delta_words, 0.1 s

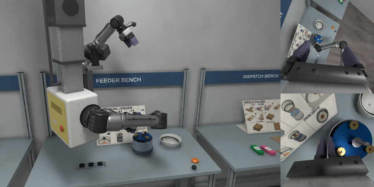R -42 770 1544, 28 80 53, 94 -11 -33, 7. L -49 119 1525, 59 80 8, 40 -20 -90, 94. Base. Camera 922, 0 29 96, 100 -2 0

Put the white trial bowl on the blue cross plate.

R right 8 up 18 tipaway 0 open 19 L right 0
